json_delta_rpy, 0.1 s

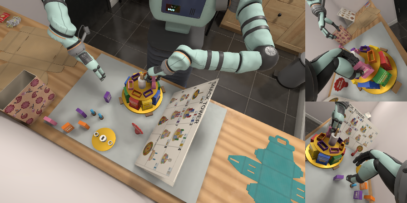R 464 -292 225, -9 6 -99, 61 80 -1, 40, tips 13 14 105, 20 66 105, 5 66 105. L 406 -63 166, -3 -2 -100, -24 97 -1, 15, tips 13 -25 104, 20 -52 105, 5 -53 105. Base. Camera 831 -9 825, -43 -5 -90, -20 98 4

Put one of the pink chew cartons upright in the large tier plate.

{"right": {"position": {"x": 3.4, "y": 1.5, "z": -14.9}, "rotation": {"roll": 1.6, "pitch": 2.8, "yaw": 4.1}, "grip": 0.41, "thumb": {"thumb_x": 0.5, "thumb_y": 4.8, "thumb_z": -1.0}, "index": {"index_x": -0.5, "index_y": -1.4, "index_z": -0.5}, "middle": {"middle_x": -0.1, "middle_y": -1.4, "middle_z": -1.0}}, "left": {"position": {"x": -0.1, "y": -0.2, "z": 2.1}, "grip": 0.26, "thumb": {"thumb_x": 0.0, "thumb_y": 2.4, "thumb_z": 0.0}, "index": {"index_x": 0.0, "index_y": -2.5, "index_z": 0.1}, "middle": {"middle_x": 0.0, "middle_y": -2.6, "middle_z": 0.0}}}
